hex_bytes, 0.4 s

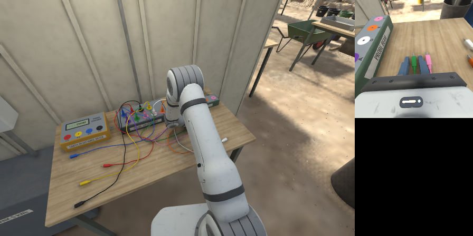R 141 717 653, 77 50 40, 45 0 -89, 24. Base. Camera 732, 0 72 69, 100 0 0

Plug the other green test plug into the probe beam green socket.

7F98088028067EE80AFFC800800800
